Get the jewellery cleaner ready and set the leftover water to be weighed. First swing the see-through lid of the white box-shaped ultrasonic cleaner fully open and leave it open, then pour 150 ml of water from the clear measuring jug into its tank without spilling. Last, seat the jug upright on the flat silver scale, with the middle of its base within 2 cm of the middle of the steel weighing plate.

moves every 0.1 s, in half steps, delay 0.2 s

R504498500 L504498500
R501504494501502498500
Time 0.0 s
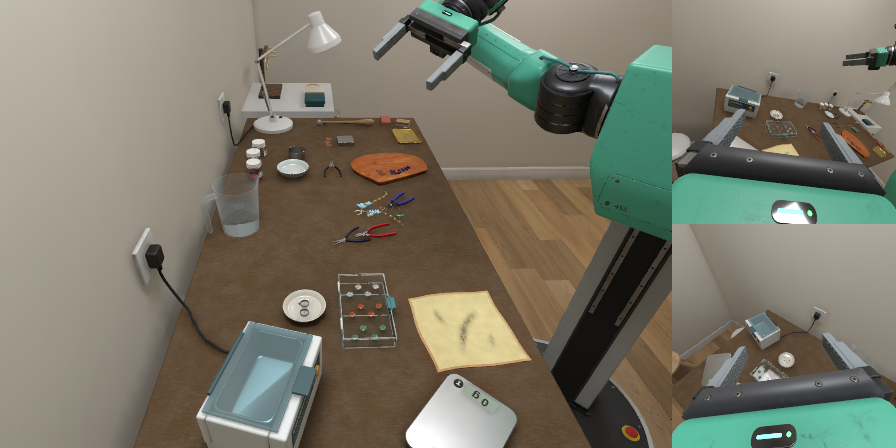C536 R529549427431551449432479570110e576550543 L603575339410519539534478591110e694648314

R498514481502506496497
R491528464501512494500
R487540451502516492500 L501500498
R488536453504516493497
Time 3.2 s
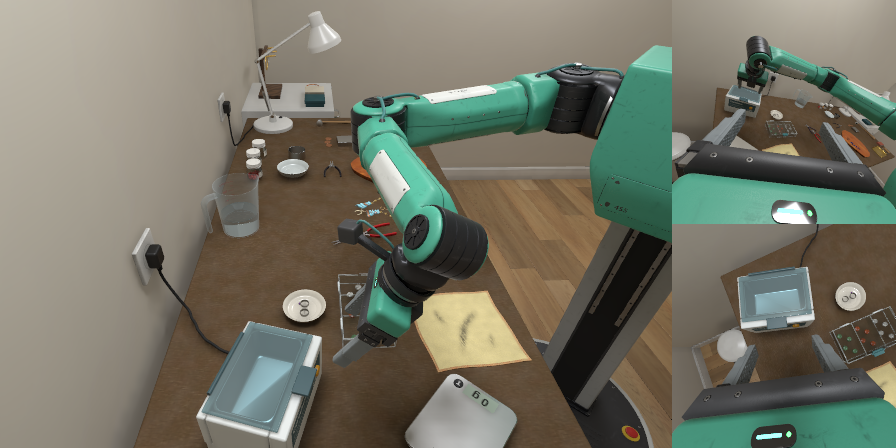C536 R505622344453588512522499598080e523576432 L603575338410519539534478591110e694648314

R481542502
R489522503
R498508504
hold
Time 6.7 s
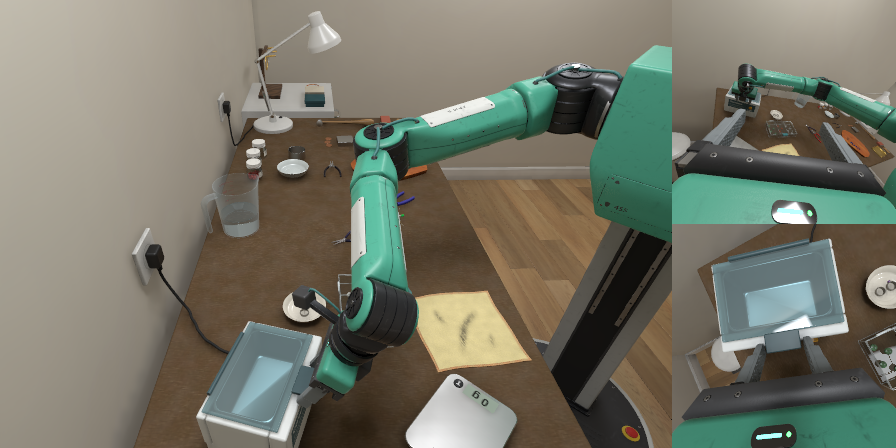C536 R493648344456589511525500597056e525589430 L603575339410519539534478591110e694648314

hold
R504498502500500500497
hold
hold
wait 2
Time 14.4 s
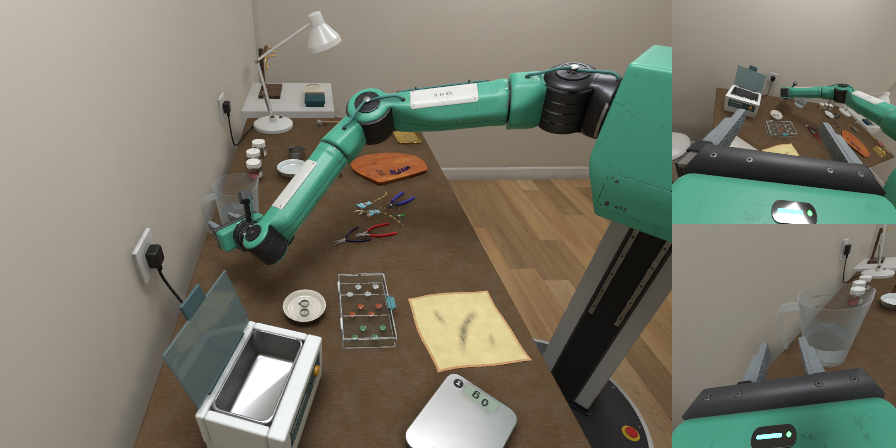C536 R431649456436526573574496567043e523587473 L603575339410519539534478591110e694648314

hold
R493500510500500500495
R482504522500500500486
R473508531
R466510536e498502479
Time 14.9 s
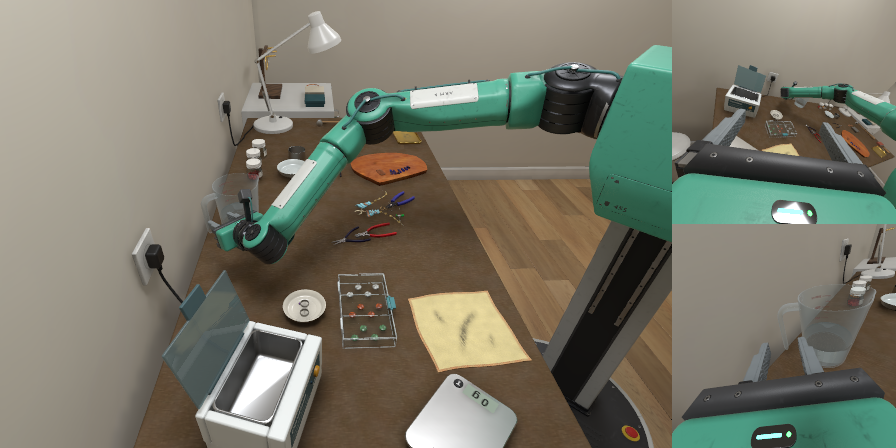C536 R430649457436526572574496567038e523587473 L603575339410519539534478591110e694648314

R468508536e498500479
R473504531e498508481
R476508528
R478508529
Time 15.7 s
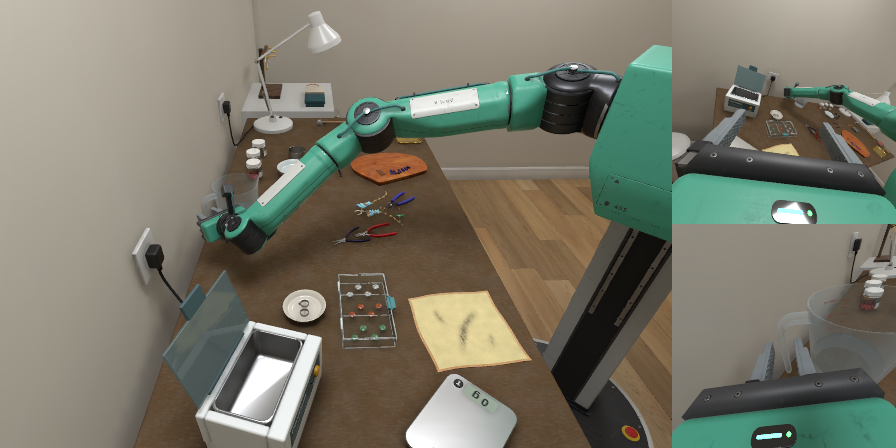C536 R418654470436526573574496567029e523590468 L603575339410519539534478591110e694648314

hold
R504494500500500500471
hold
hold
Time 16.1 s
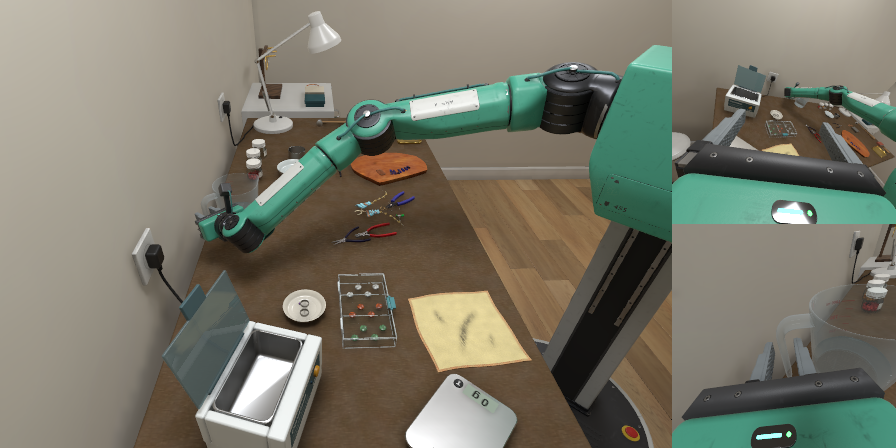C536 R416654472436526573574496567029e523591467 L603575339410519539534478591110e694648314

hold
hold
hold
R503486499
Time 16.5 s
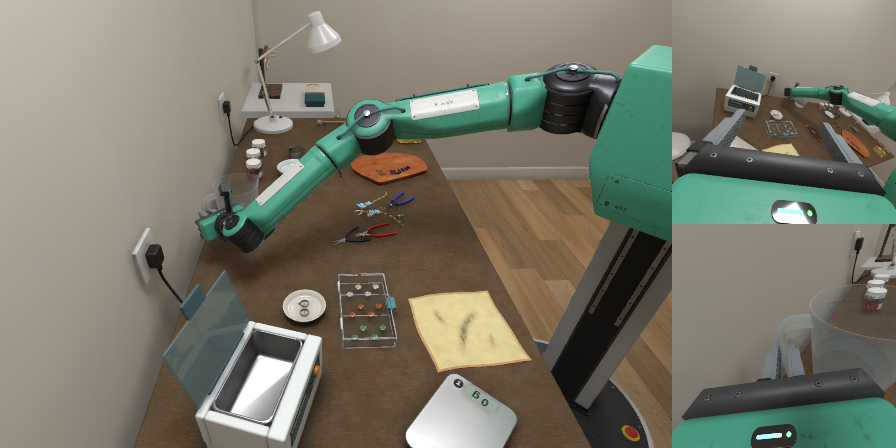C536 R417654471436526573574496567009e523591467 L603575339410519539534478591110e694648314

R503474499
R504458502
R505450503
R506450501
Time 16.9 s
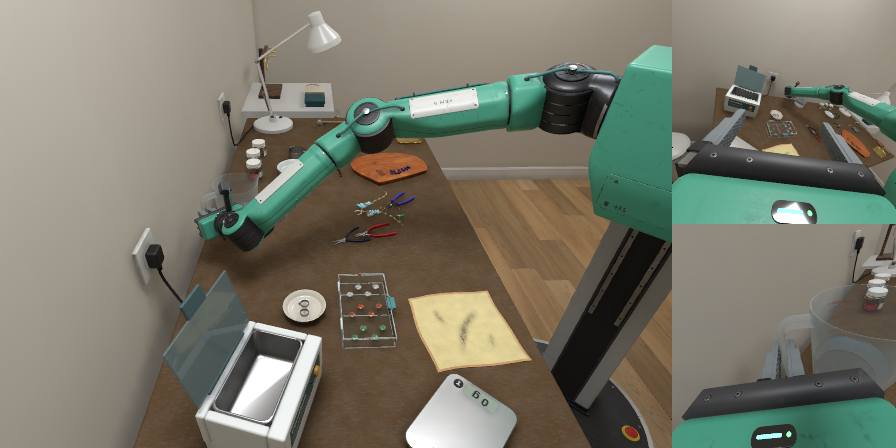C536 R416652471436526572574497567009e523590469 L603575339410519539534478591110e694648314

R504460500
R502476501
hold
hold
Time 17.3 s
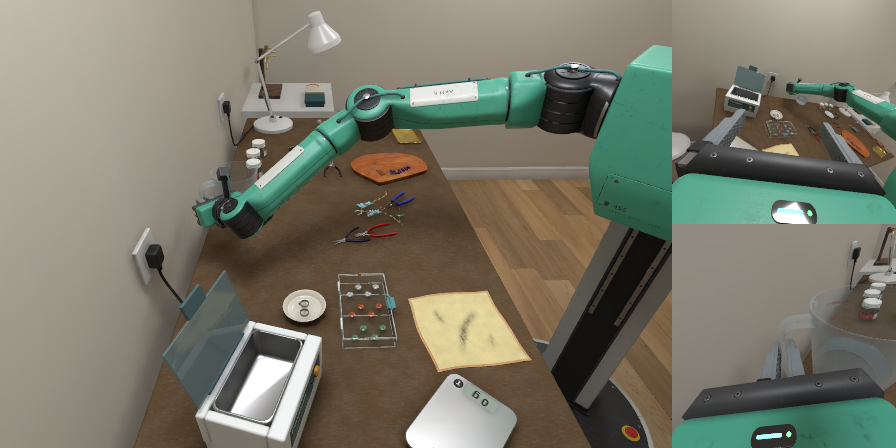C536 R417644471436526572574497567009e523585473 L603575339410519539534478591110e694648314

R504492500505500498500
hold
R505492498504498497500
R510484489504496497500
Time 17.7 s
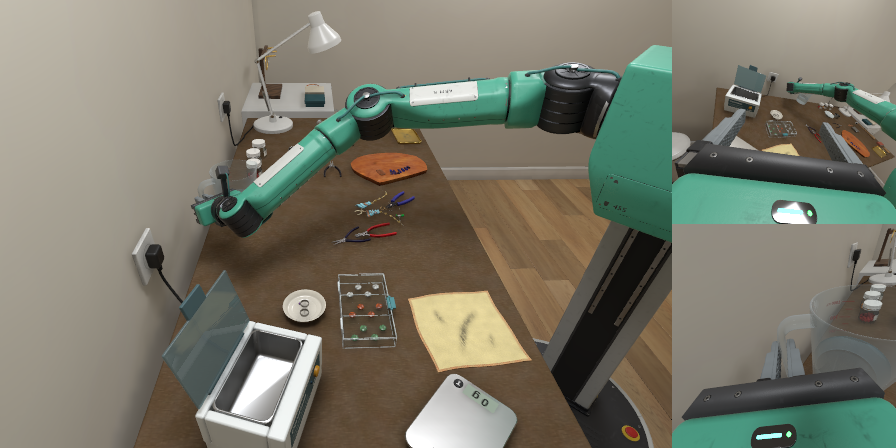C536 R416643472436526572574497567009e523584473 L603575339410519539534478591110e694648314

R514472480504494497500
R521458468501492498500
R524448458503488499500
R529436447503484499500
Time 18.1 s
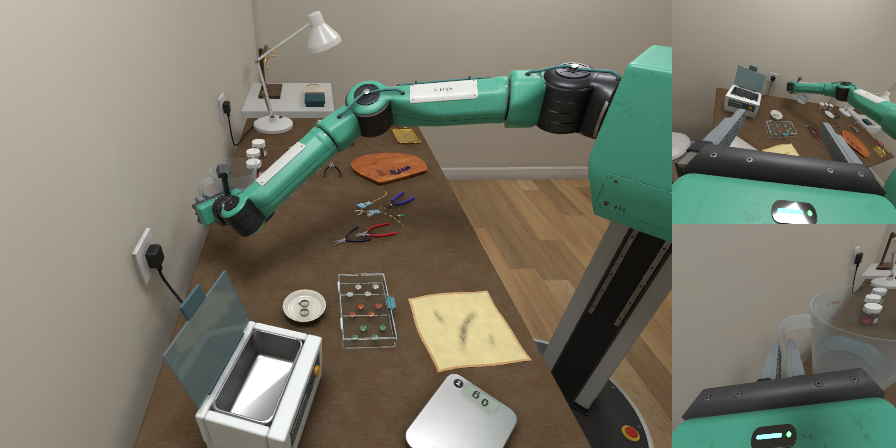C536 R417641469434526571572495569009e523582476 L603575339410519539534478591110e694648314

R534428439503482499500
R536420433503482499500
R536420433503480499500e506468523
R539420432503480499500e507470522
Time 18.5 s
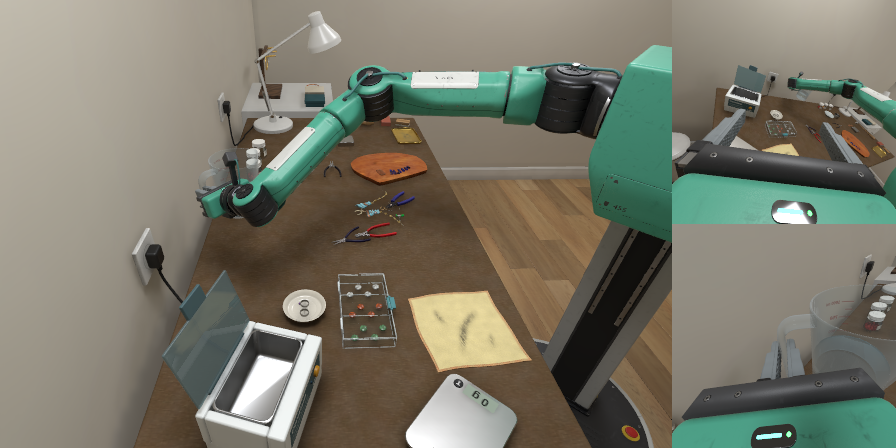C536 R423629458427526563564496576009e524576483 L603575339410519539534478591110e694648314

R541418433503480499500e505476516
R541416433503480499500e505480512
R541418433503480499500e504480509
R544420432503478499500e504478506
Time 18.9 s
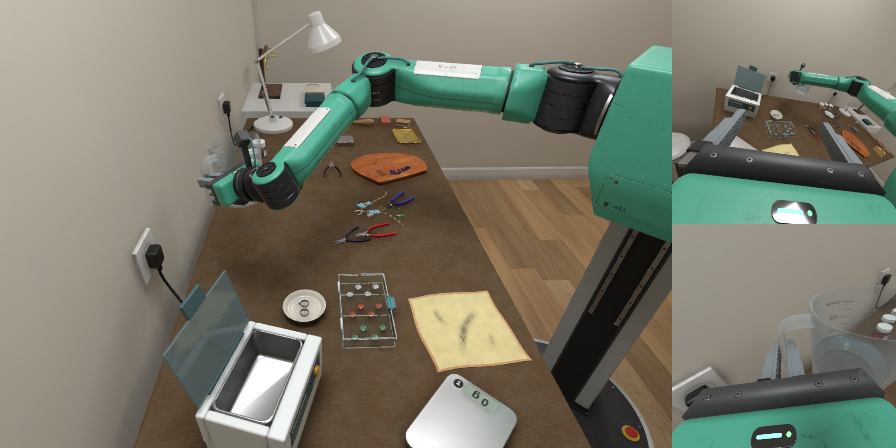C536 R431612443418527551552495585009e526570489 L603575339410519539534478591110e694648314

R544422431502476501500
R548426428502474501500
R552432425503474499500
R557436419503470499500
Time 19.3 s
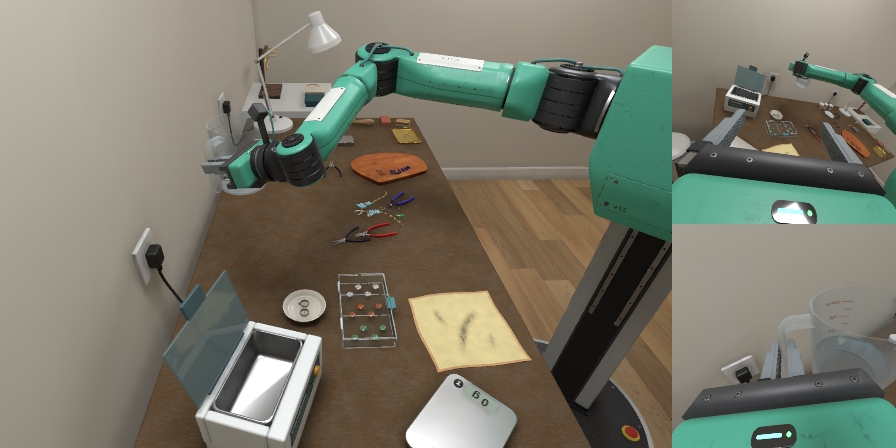C536 R440596428411527537537496593009e527565492 L603575339410519539534478591110e694648314

R560444418502468501500
R562450417500466500500e499486497
R563460420500464500500e499484493
R565466421502464501500e498490495
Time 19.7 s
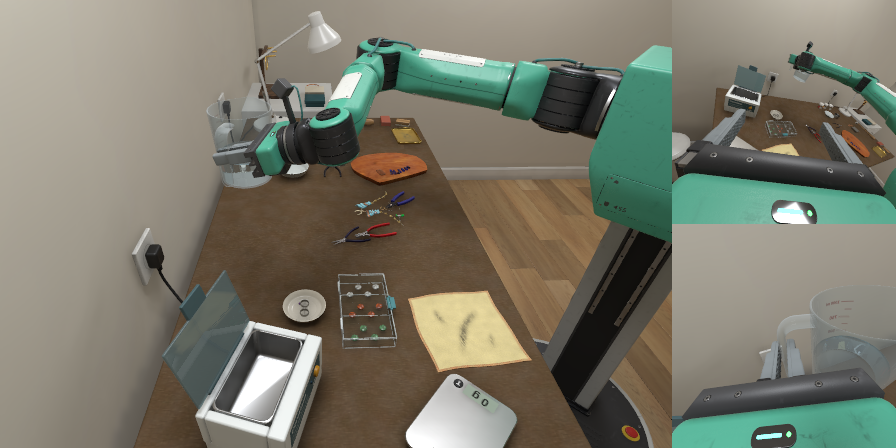C536 R451583411405527517517497599009e527563492 L603575339410519539534478591110e694648314

R565476425502464501500e498496495
R565482430500464500500e499496497
R565486434500462500500e501498503
R564488441502462501500e502500505
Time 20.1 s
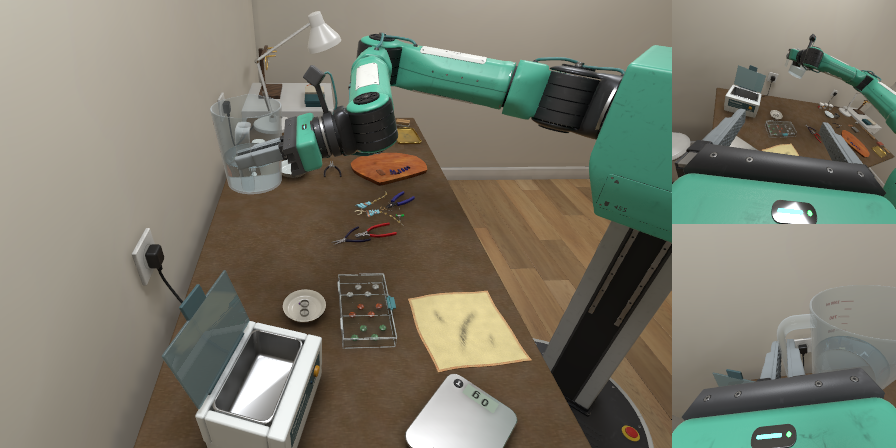C536 R464577394404528491490499599009e527561492 L603575339410519539534478591110e694648314

R562490444502464501500e501500503
R561490446500464500500e502498505
R560490448500464500500e502498505
R560492452500464500500e502502505
